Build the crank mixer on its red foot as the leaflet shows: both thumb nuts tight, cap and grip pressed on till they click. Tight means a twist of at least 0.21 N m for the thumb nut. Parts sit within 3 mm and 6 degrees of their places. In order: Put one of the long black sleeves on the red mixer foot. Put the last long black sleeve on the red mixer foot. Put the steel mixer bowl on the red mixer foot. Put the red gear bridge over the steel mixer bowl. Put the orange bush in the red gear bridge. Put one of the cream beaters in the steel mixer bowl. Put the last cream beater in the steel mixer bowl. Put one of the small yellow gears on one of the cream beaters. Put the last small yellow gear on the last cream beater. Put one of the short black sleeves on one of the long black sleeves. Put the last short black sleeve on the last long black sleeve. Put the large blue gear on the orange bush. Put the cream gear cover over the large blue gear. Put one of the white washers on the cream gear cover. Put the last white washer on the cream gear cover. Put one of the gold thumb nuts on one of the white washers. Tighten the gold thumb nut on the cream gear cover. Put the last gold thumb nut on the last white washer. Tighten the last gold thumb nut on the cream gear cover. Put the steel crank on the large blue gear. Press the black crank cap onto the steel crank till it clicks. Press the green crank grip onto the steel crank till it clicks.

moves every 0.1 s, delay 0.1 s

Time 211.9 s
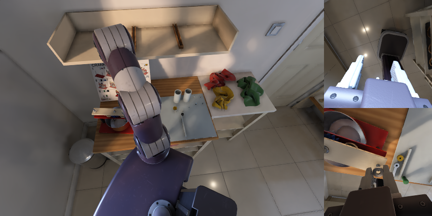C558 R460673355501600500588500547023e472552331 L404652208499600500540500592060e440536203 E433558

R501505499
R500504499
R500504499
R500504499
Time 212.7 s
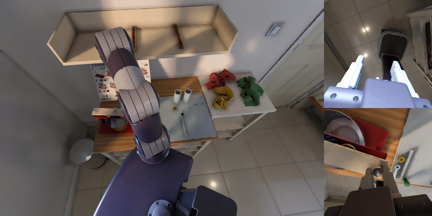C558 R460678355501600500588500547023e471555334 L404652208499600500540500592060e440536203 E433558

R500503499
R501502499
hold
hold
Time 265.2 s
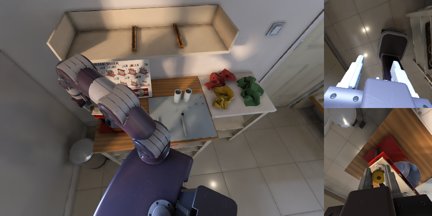C558 R397672358501600500553499585027e440571327 L404652208499600500540500592060e443537203 E433558

hold
hold
R501501499
R501503499
R501505500
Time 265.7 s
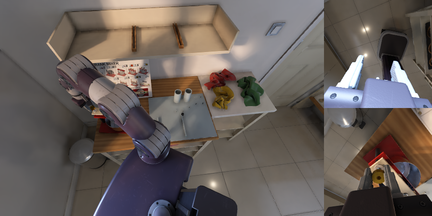C558 R397673358501600500553499585027e440571327 L404652208500600500540500592060e443537203 E433558

R501505500
R501504499501501500500
R501505499
R501504499
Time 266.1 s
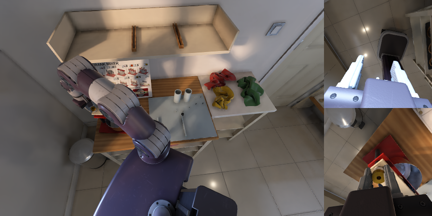C558 R397675359501600501554499584027e439573327 L404652208499600500540500592060e443537203 E433558

R501504499
hold
R500500499
hold
hold
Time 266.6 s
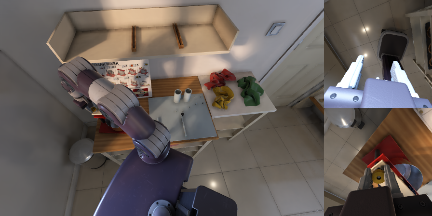C558 R397676359501600501554499584027e439573327 L404652208500600500540500592060e443537203 E433558

R500499499
hold
hold
hold
R500499499500500500519
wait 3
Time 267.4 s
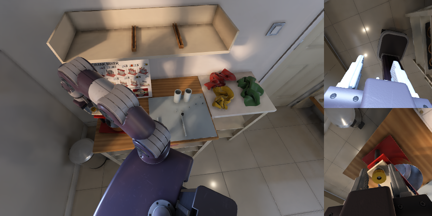C558 R397676359501600501554499584046e439574327 L404652208500600500540500592060e443537203 E433558

R502498499
R504496498
R505496497
R504499497499500500500
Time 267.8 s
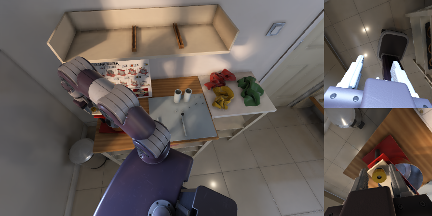C558 R397676358501600501554499584046e440572327 L404652208500600500540500592060e443537203 E433558

R502501498
hold
R501500500
hold
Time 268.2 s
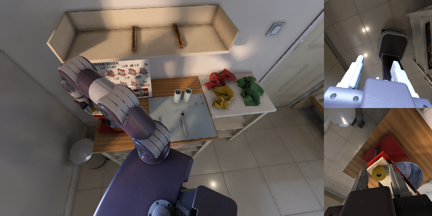C558 R398676358501600500554499584046e440572327 L404652208500600500540500592060e443537203 E433558

hold
hold
R501499499500500500478
hold
hold
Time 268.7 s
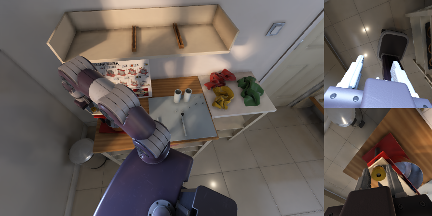C558 R398676358501600500554499584028e440572327 L404652208500600500540500592060e443537203 E433558

hold
hold
R500499499500514501496
R500499499500536501500
R500499499500551500500
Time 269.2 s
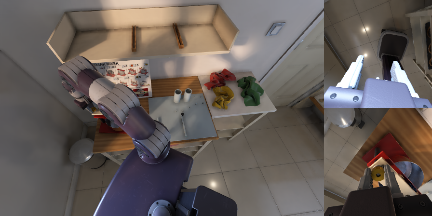C558 R398676358501600500566499575028e440572327 L404652208499600500540500592060e443537203 E433558

R500499499500556500500
R500499499501556500500
R500499499501557501500
R500499498500556501500
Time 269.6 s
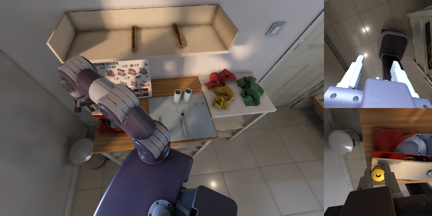C558 R398676358501600500600499504028e440572327 L404652208499600500540500592060e443537203 E433558

R500499498500556501500
R500499498500555501500
R500499499500557501500
R499499499500557500500
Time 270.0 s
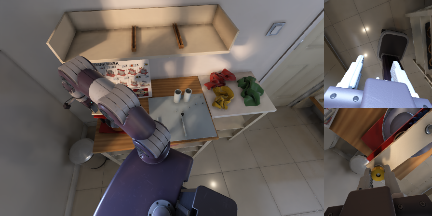C558 R398676358501600500570500428028e440572327 L404652208500600500540500592060e443537203 E433558

R499499499500555500500
R499499499501555501500
R499499499501557501500
R499498499501541501500
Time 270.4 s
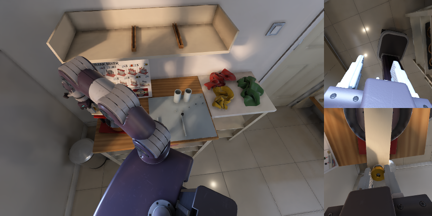C558 R398676358501600500494500400028e439573327 L404652208499600500540500592060e443537203 E433558

R499498499500519501500
hold
hold
R499498499500500500514
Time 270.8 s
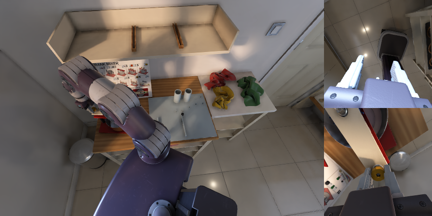C558 R398676358501600500467500406028e440572327 L404652208500600500540500592060e443537203 E433558

R499499499500500500510
hold
hold
R502499500500494501500
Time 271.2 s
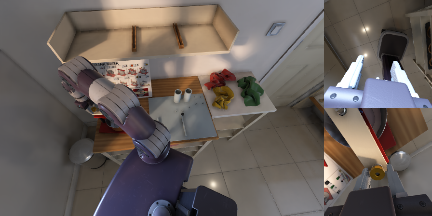C558 R398676358501600500467500406038e440573327 L404652208500600500540500592060e443537203 E433558

R502499500500475500500
R501499500500455500500
R500499499500447500500
R500499499500446500500
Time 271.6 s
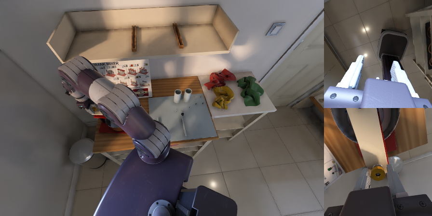C558 R398676358501600500512500401038e440573327 L404652208500600500540500592060e443537203 E433558

R501499499500445500500
R501499500500444500500
R501499500500446500500
R501499500500446500500
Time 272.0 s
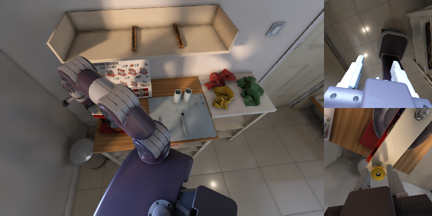C558 R398676358501600501581500441038e440573327 L404652208500600500540500592060e443537203 E433558

R501499499499445500500
R501499499499445500500
R501499499500445500500
R501499500500445500500
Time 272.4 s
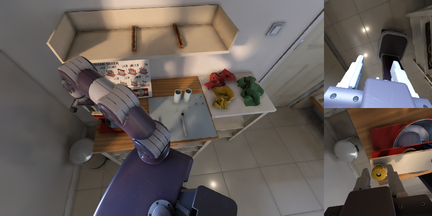C558 R398676358501600500598499518038e440572327 L404652208500600500540500592060e443537203 E433558

R501499500500445500500
R501499499500446500500
R501499499500445500500
R501499499500445500500
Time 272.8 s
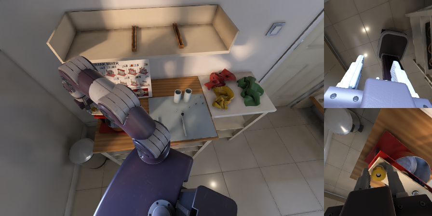C558 R398676358500600500555500584038e440572327 L404652208500600500540500592060e443537203 E433558

R501499500500446500500
R500499500500445500500
R500499500500444500500
R501499499501446500500
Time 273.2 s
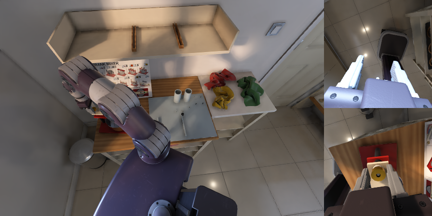C558 R398676358501600500476500597038e440573327 L404652208500600500540500592060e443537203 E433558

R501499499501446500500
R501499499500445500500
R501499499500445500500
R501499500500445500500
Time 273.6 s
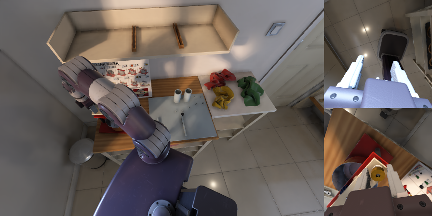C558 R398676358501600500413501549038e440573327 L404652208500600500540500592060e443537203 E433558

R501499500500446500500
R501499500500446500500
R501499499500445500500
R501499499500449500500
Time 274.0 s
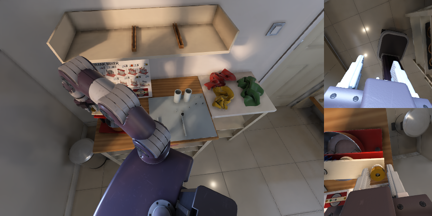C558 R398676358501600500405501470038e440573327 L404652208500600500540500592060e443537203 E433558

R501499499500470500500
hold
hold
R500499500500500500487
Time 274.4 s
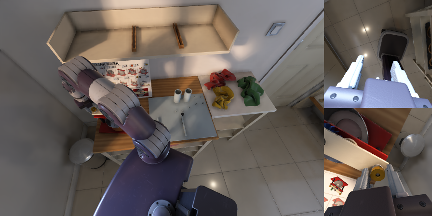C558 R398676358501600500422501437038e440573327 L404652208500600500540500592060e443537203 E433558

hold
hold
hold
R500499499500506501494
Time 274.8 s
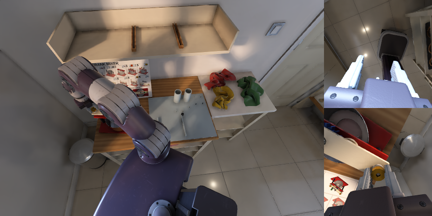C558 R398676358501600500422501437029e439573327 L404652208499600500540500592060e443537203 E433558

R500499499500525501500
R500499499500545500500
R500499499500554500500
R500499499501556500500
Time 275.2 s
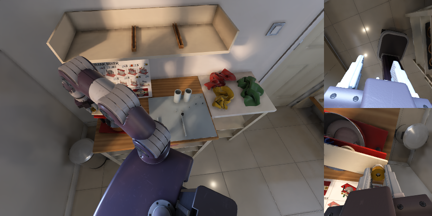C558 R398676358501600500403501477029e440573327 L404652208500600500540500592060e443537203 E433558

R500498499501555500500
R500498499500555501500
R500498499500556501500
R500498499500556500500
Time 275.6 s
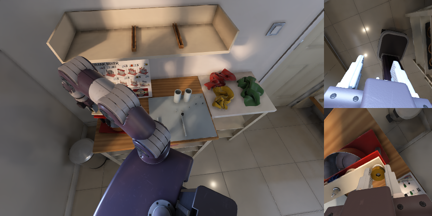C558 R398676358501600500416501555029e440573327 L404652208500600500540500592060e443537203 E433558

R500498499500556500500
R500498499500554501500
R500498499500556501500
R500498499500556500500
